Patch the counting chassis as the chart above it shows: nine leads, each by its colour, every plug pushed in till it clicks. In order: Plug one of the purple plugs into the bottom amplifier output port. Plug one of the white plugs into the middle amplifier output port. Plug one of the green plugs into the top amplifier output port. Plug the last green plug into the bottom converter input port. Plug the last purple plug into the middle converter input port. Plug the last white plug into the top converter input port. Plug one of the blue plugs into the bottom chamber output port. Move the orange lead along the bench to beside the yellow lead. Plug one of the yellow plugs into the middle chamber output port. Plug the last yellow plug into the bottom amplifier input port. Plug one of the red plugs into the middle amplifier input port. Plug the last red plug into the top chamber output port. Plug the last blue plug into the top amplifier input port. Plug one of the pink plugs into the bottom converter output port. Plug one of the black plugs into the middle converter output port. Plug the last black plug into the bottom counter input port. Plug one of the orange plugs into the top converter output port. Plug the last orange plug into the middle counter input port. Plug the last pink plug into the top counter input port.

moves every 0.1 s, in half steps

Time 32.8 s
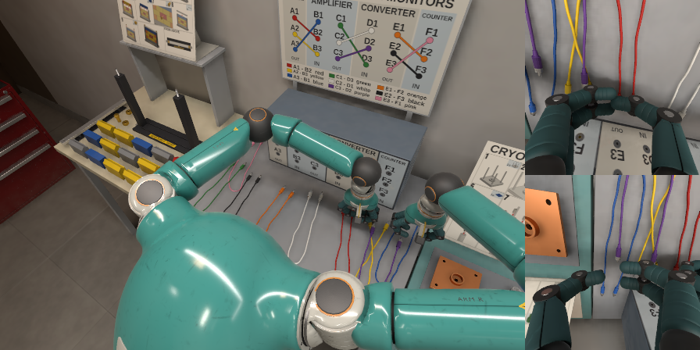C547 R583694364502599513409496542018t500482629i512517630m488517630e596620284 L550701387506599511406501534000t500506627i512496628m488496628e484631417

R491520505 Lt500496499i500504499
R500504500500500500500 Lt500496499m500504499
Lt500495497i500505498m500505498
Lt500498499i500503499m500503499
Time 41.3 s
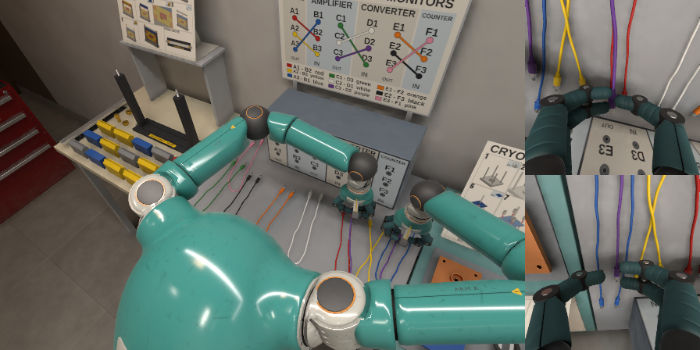C547 R580702367504599512415496553018t500482629i512517630m488517630e597623291 L548700390503599512404500529004t500511630i512491630m488489631e482631419

hold
R502500506 L498500501500496500500
R504500515501502502500 L497500503500492500500
R505500522501502504500 L494500505500488500500
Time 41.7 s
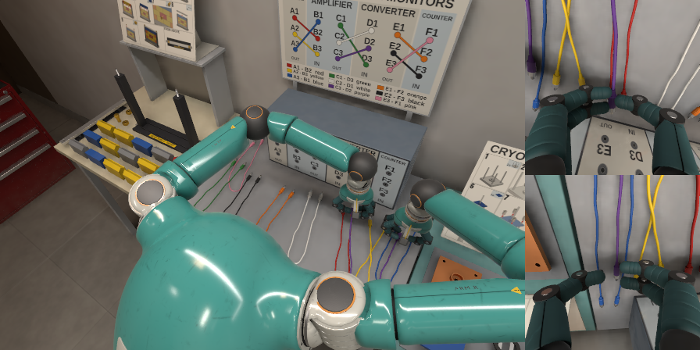C547 R581702368503599513415496553018t500482629i512517630m488517630e597623292 L548700390503599512403500526004t500511630i512491630m488489631e482631419

R507500525502504506500 L492500506500484500500
R506500523504504505500 L493500504500486500500t500486489i500509495
R504500517503502503500 L494500502500490500500
R502500509
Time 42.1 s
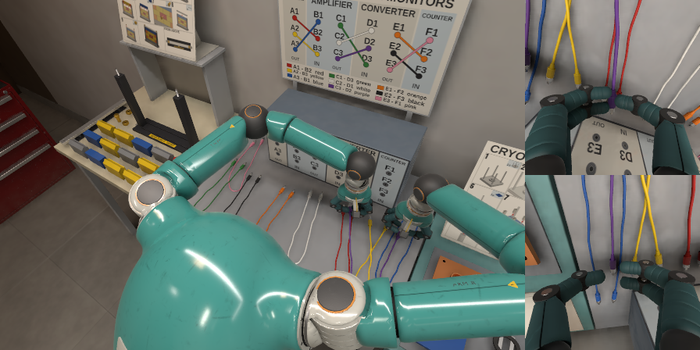C547 R582702373500599514417492555018t500482629i512517630m488517630e598624295 L546700391502599512401500516004t500511630i512491630m488489631e481631420

hold
hold
R500500500
hold
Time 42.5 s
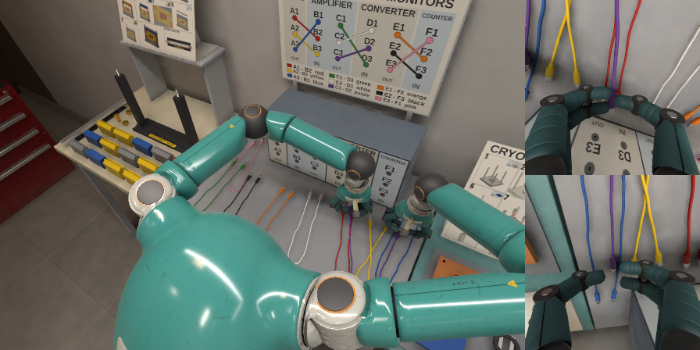C547 R582702373500599515417492555018t500482629i512517630m488517630e598624295 L546700391502599512401500516004t500511630i512491630m488489631e481631420

hold
R503506503t500496500i500504500m500504500
R502516506500502500500t500494500i500506500m500506500
R502526509
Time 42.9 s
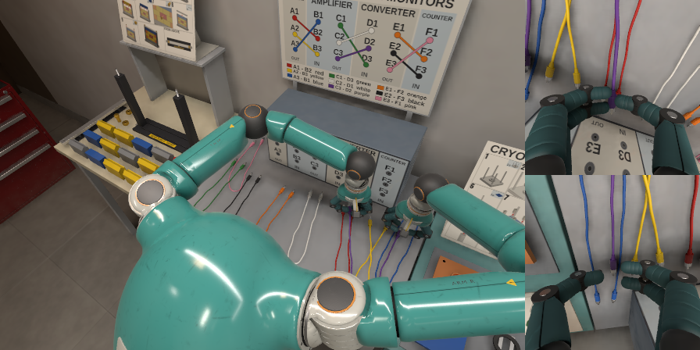C547 R582703374500599515417492555023t500479629i512520630m488520630e598625296 L546700391502599512401500516004t500511630i512491630m488489631e481631420

R502532512503502500500
R500532513503502500500e501504517
R499530511500502500500e501504523
R499520508500502500500
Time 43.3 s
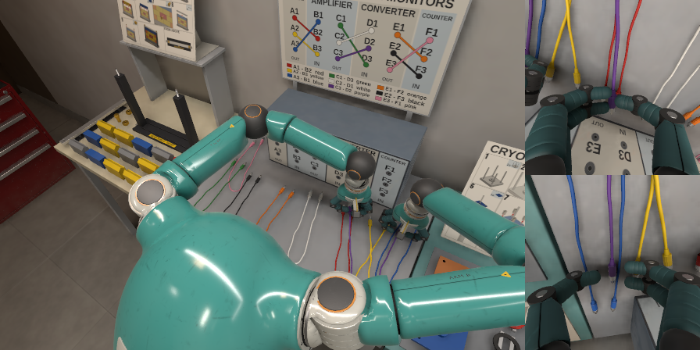C547 R583710377500599515418491556030t500476629i512523630m488523630e598626300 L546700391502599512401500516004t500511630i512491630m488489631e481630420

R498514504
hold
hold
hold
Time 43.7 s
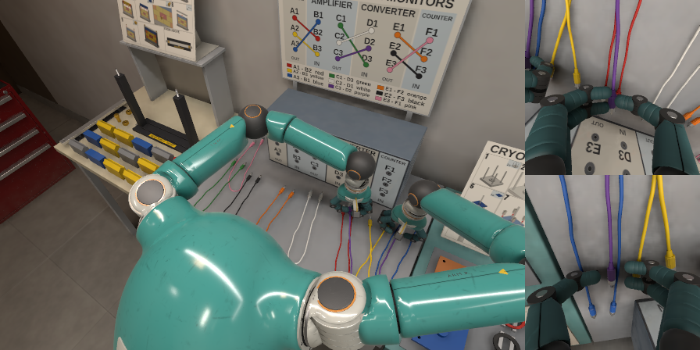C547 R582712377500599515418491557030t500476629i512523630m488523630e599627301 L546700391502599512401500516004t500511630i512491630m488489631e481631420

hold
hold
hold
R500504500
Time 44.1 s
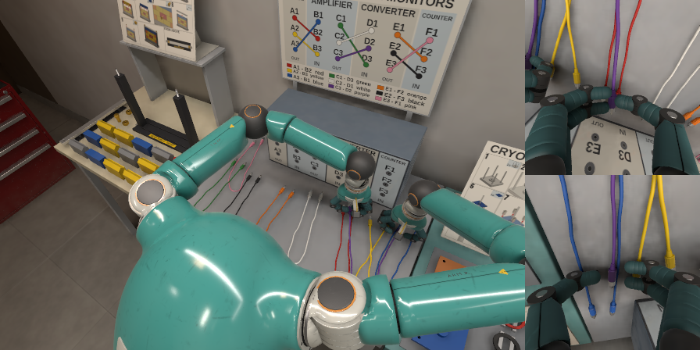C547 R582712377500599516418491557030t500476629i512523630m488523630e599627301 L546700391502599512401500516004t500511630i512491630m488489631e481631420

R500508500
R500512500
R499512498
R500512497
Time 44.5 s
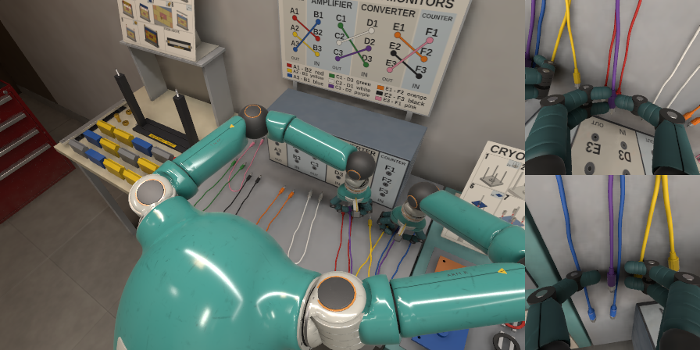C547 R582714377500599516418491557030t500476629i512523630m488523630e599628301 L546700391502599512401500516004t500511630i512491630m488489631e481631420

R500500500
Rm500501501
hold
hold
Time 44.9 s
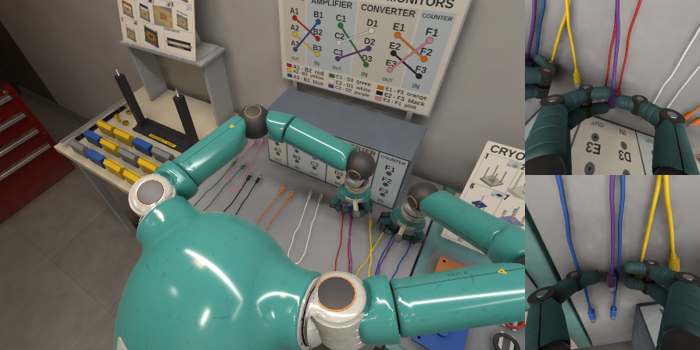C547 R582714377500599516418491557030t500476629i512523630m488523630e599628301 L546700391502599512401500516004t500511630i512491630m488489631e481631420

hold
Rt500500501
hold
hold
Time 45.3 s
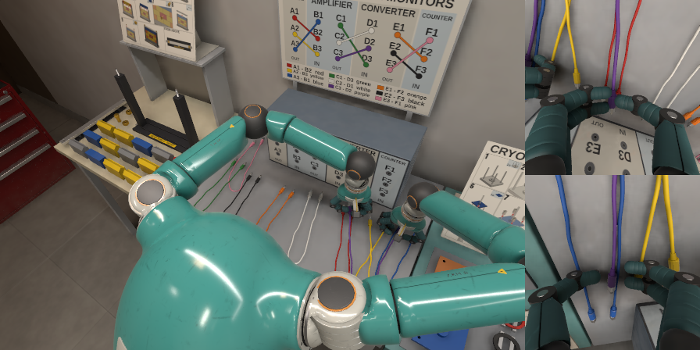C547 R582714377500599516418491557030t500476630i512523630m488523630e599628301 L546700391502599512401500516004t500511630i512491630m488489631e481631420

hold
Rt500505500i500495500m500495500 Li500509496
hold
Rm500495500
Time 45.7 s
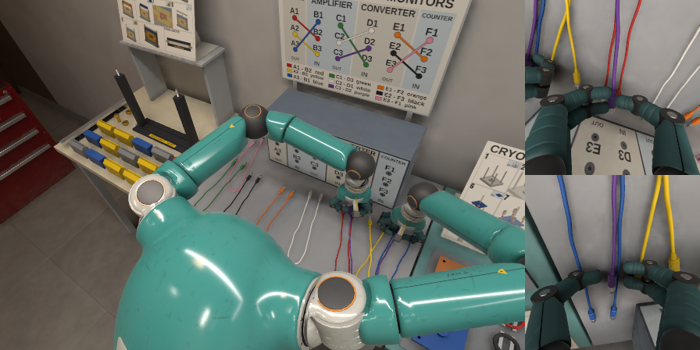C547 R582714377500599515418491557024t500479630i512520630m488520631e599628301 L546700391502599512401500516004t500511630i512491631m488489631e481631420

Rt500503499i500495500m500495500
Rt500503499i500495500m500495500
Rt500503500m500495500
Rt500503500i500495500m500495500
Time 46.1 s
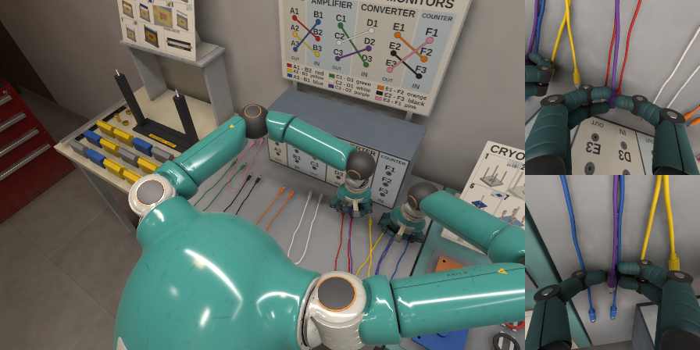C547 R582714377500599515418491557015t500482629i512515630m488515630e599628301 L546700391502599512401500516004t500511630i512491631m488489631e481631420

Rt500503500i500495500m500495500
Rt500504500m500495500
Rt500504500i500495500m500495500
Rt500504500i500495500m500495500
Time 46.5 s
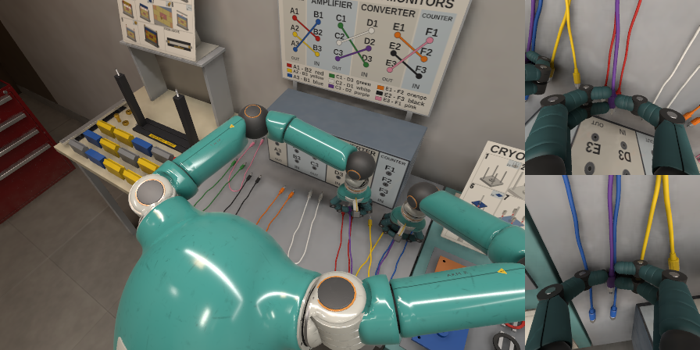C547 R582714377500599515418491557008t500485630i512511630m488510631e599628301 L546700391502599512401500516004t500511630i512491631m488489631e481631420

Rt500499500m500499500
Ri500495500m500500499
R502502499i500495500
Ri500495500
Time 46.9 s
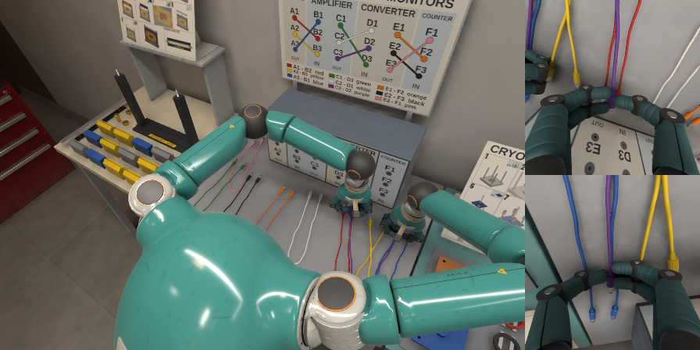C547 R582713377500599516418491557006t500485630i512506631m488509630e599628301 L546700391502599512401500516004t500511630i512491631m488489631e481631420

Ri500495500
Rt500502500i500497500
Rt500505498i500498498m500497499
Rt500506498i500498498
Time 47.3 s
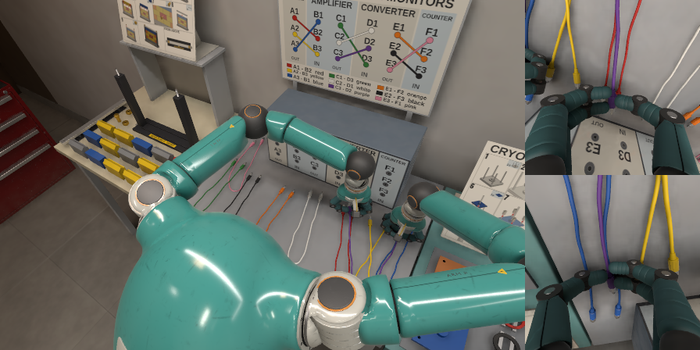C547 R582713377500599516418491557004t500486630i512504631m488509630e599628301 L546700391502599512401500516004t500511630i512491631m488489631e481631420

Rt500506497i500497498m500496499
R500502500t500506497m500496498
R500502500499500498500t500506497i500496498m500495498
Rt500507496
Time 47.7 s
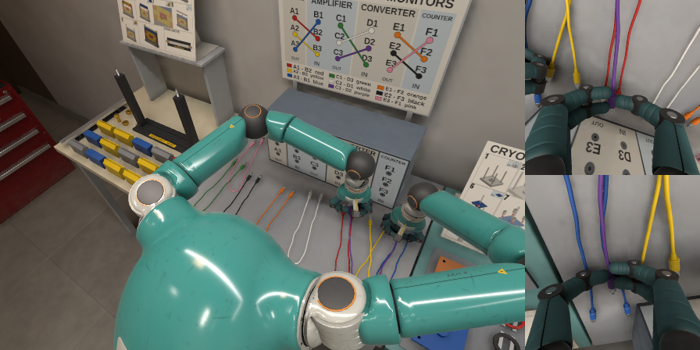C547 R582714377501599515418492557003t500487630i512504630m488509630e599628301 L546700391502599512401500516004t500511630i512491631m488489631e481631420

R500504500i500495497m500494497
Rt500508495i500494497
Rm500493497
Rt500509495
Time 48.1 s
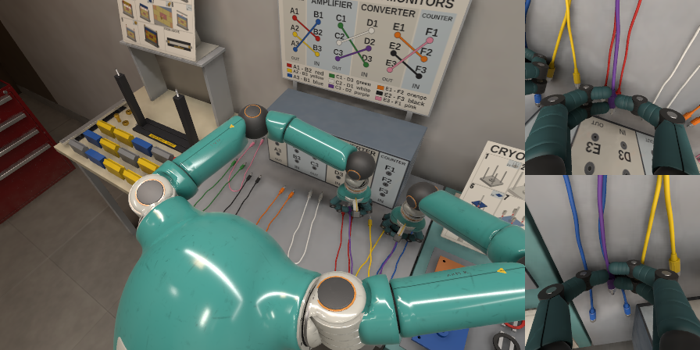C547 R582714377501599515418492557002t500487630i512503630m488509630e599628302 L546700391502599512401500516004t500511630i512491631m488489631e481631420

Ri500494497m500492497
R502502499t500510494i500493496m500492496
R502496499t500511493m500491496
R502488499
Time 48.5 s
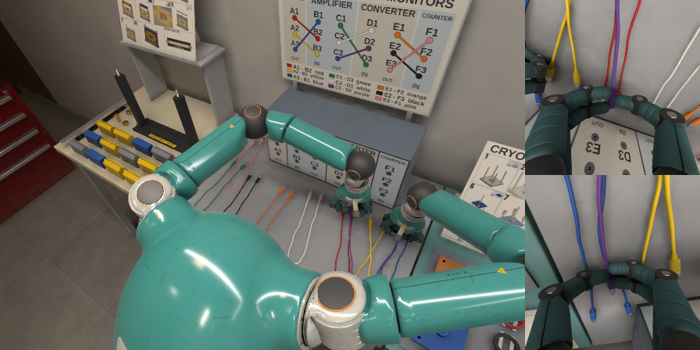C547 R583714377501599515418492557002t500487630i512503630m488509630e599628301 L546700391502599512401500516004t500511630i512491631m488489631e481631420

R502474499t500512492i500492495m500490495
R505464496
R506466495
R506476498t500513491i500491495m500489494
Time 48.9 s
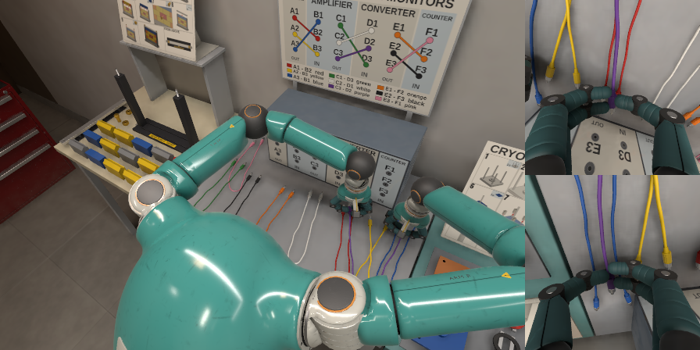C547 R583707376501599515418492557002t500487630i512503630m488509631e598626299 L546700391502599512401500516004t500511630i512491631m488489631e481631420

R503490497
R502496499t500514490i500490494
Rt500515490m500488493
hold
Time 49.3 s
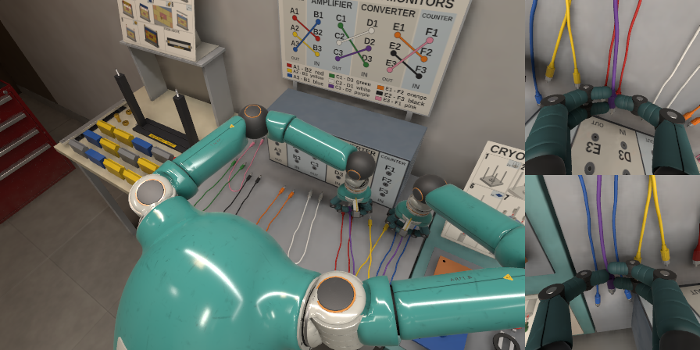C547 R584706376501599515418492557001t500487630i512502630m488508631e598625298 L546700391502599512401500516004t500511630i512491631m488489631e481631420

hold
R498486501 L497488503
R495466504t500516489i500489493m500487493 L494470505
R489440506 L489448509500502500500
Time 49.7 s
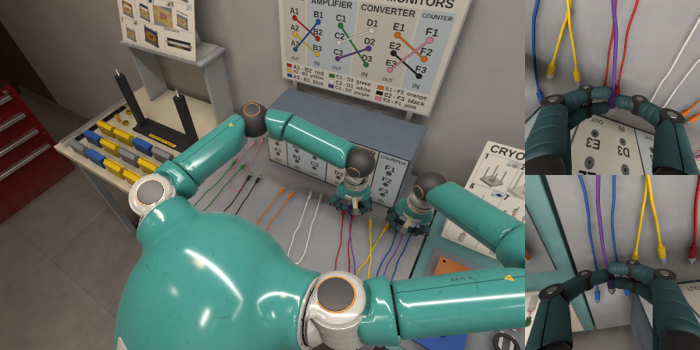C547 R583702376501599515418492557001t500487631i512502630m488509631e598624298 L545697392502599512401500516004t500511630i512491631m488489631e480629421

R486418509499500498500 L485432513
R483404511e491464502 L481420515500502500500
R482398510 L481414518
R482398510 L480414516500502500500e472452507
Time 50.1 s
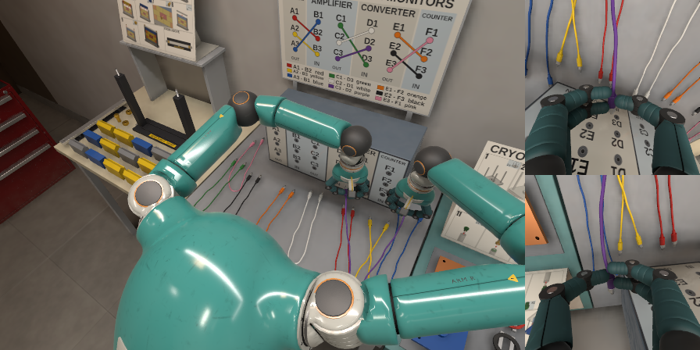C547 R580685378501599515418492557001t500487631i512502630m488508631e596617297 L542683395503599512401500517004t500511630i512491631m488489631e475620424

R482402512499502498500 L478418518e469450507
R473416517 L471430524500504500500
R464434522499502498500 L461444534
R449460529 L445466550500506500500
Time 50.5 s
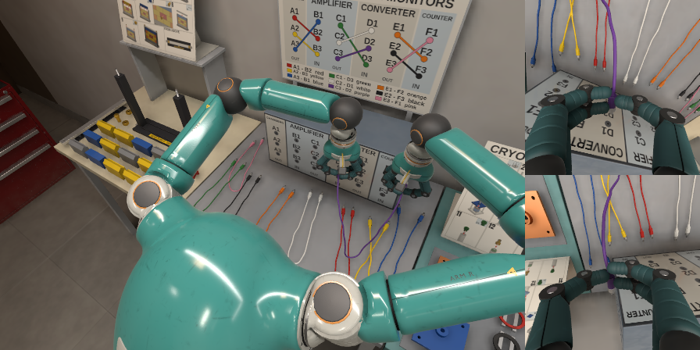C547 R575665381502599515419493558000t500487631i512502630m488508631e594611302 L536666400503599512402501519004t500511630i512491631m488489631e467612427

R437480536497504500500 L431482561500508500500
R430494541496504498500 L422494569500508500500
R426500542497504497500e477480570 L420498570499508498500e405504544
R428500541499504498500e473478568 L419500569499508498500e403504536
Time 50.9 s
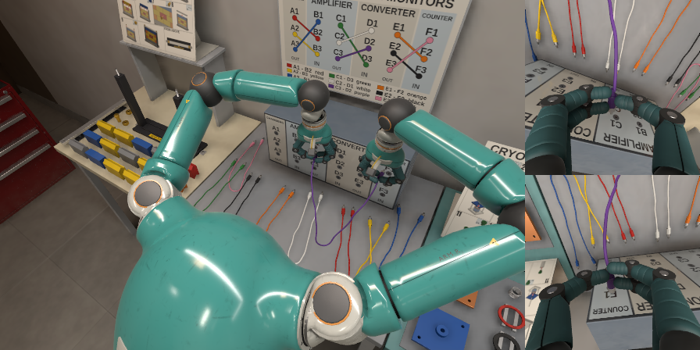C547 R559661390504599513421496561000t500487631i512501630m488508631e591608317 L519662415505599512403502525004t500511630i512491631m488489631e448612437

R429500540499504498500e472484570 L421502567500508500500e405512529
R429504540499504498500e469488569 L424504568500508500500e407512522
R434512539e466492566 L427512565498506501500e409514515
R444530533500502500500 L439528552500506500500
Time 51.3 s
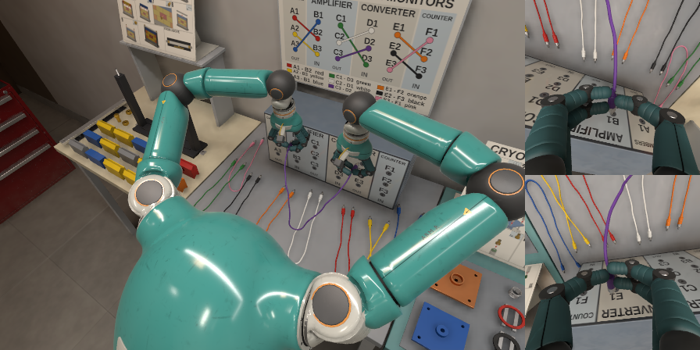C547 R544662399506599511422497563000t500487631i512501630m488508631e584605332 L502663429507599511405503531004t500511630i512491631m488489631e427615442

R457554523500502500500 L455552540500504500500
R475578513 L473576527500502500500
R485596510500500500500 L481596518
R488602507e498540530 L487602513500502500500
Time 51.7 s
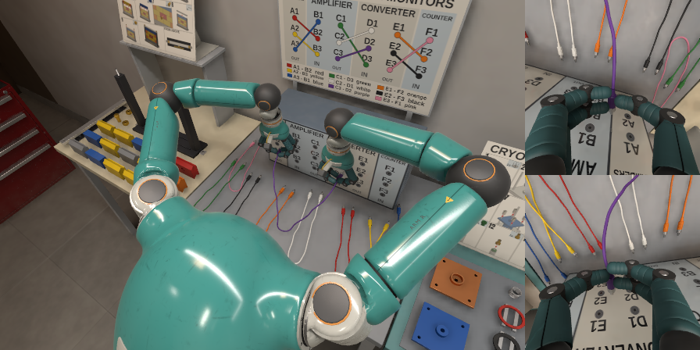C547 R537678403507599511423498564000t500488631i512501630m488508631e582611341 L495679436507599511406503533004t500511630i512491631m488489631e418623444

R488604504500502500500 L487604513
R488598504 L488598510e491536505
R491590505 L489590509
R493566504 L492566506
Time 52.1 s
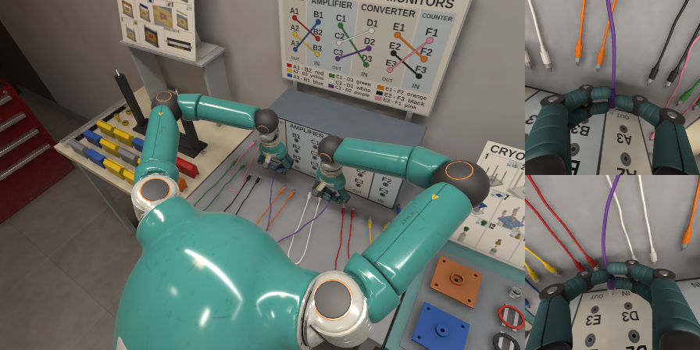C547 R535700404507599510423499564000t500487631i512501630m488508630e581621347 L492701438507599510406503534004t500511630i512491631m488489631e416632446

R496542501 L495544504
R498520501 L497520503500502500500
hold
R500500500 L500500500
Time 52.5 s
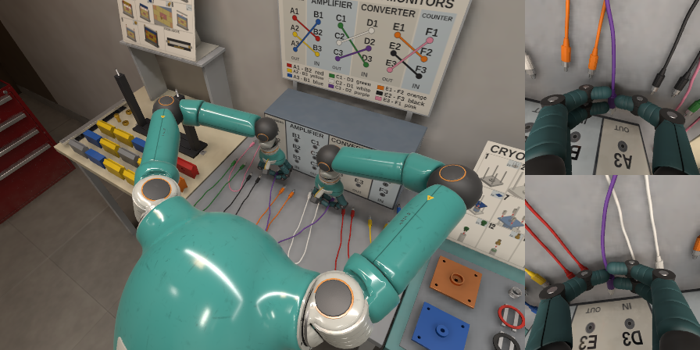C547 R534705405507599511423498564000t500487631i512501630m488508630e581625349 L491707439507599510406503535004t500511630i512491631m488489631e415635446

L500500500
R500500500
R504506507501504502500
R510514515504510505500
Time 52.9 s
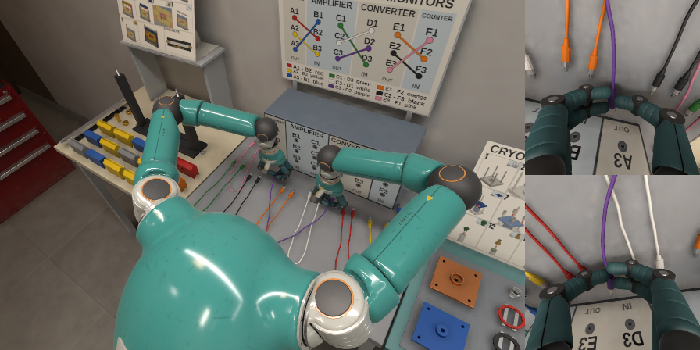C547 R535706406506599511425497566000t500488631i512501630m488508630e581625349 L491707439507599510406503535004t500511630i512491631m488489631e415635446

R513522523506514508500
R515528524509516508500
R511526520507512505500
R506520511503508503500m500487493e498508504
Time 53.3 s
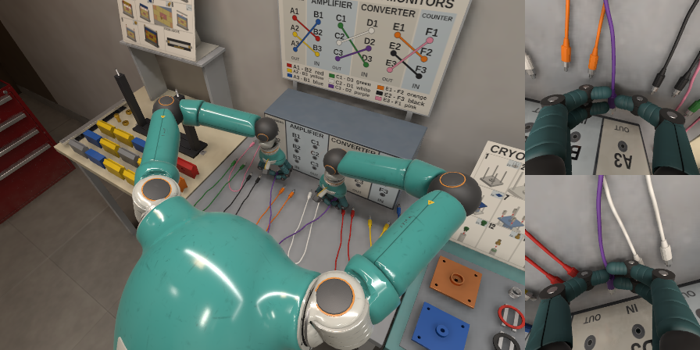C547 R537711410503599515431491572000t500488631i512501630m488508630e582630348 L491707439507599510406503535004t500511630i512491631m488489631e415635446

R501512504501504502500t500511492i500496496m500492495
R500504500t500502496i500508499m500502498
R500502500t500495499i500515500m500508500
R500500500t500494499i500515500m500509500
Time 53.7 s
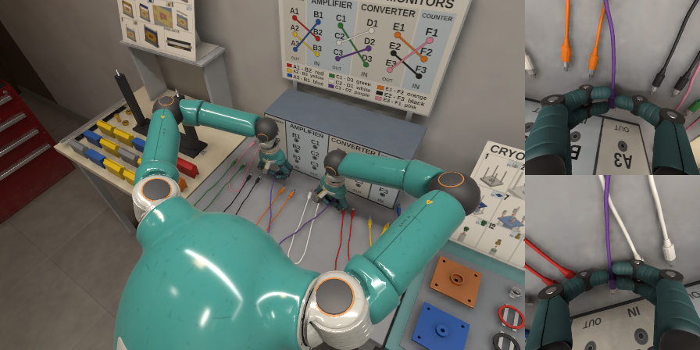C547 R538713411503599516433490573008t500486629i512510630m488512630e582630349 L491706439507599510406503535004t500511630i512491631m488489631e415635446

R500494500t500493500i500512501m500508501
R500488500t500497500i500505501m500504501
R500476500
R500466500
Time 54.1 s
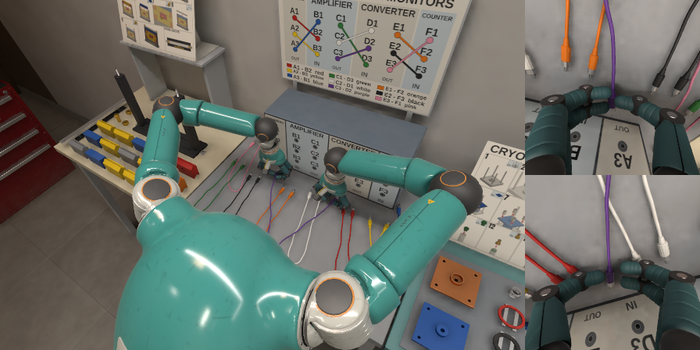C547 R537709411503599516433490573019t500481629i512518631m488517631e582629348 L491707439507599510406503535004t500511630i512491631m488489631e415635446

R500466500
R500474500
R500486500
hold
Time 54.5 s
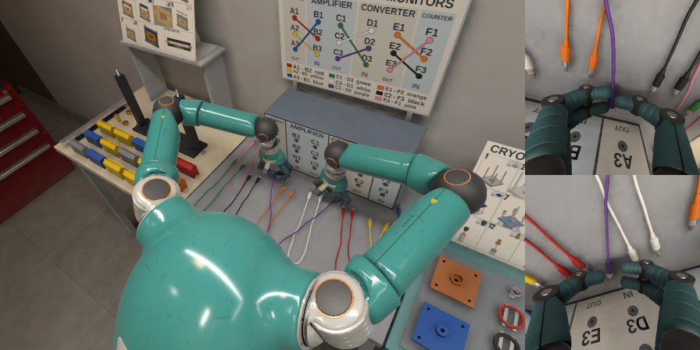C547 R537705411503599516433490573019t500482629i512517631m488518631e582626347 L491707439507599510406503535004t500511630i512491631m488489631e415635446

Li500510494
hold
R500500500
R501496502499500498500 L500494500500494500500
R505492503 L500486500500490500500
R509490505496500498500 L500478500501484502500
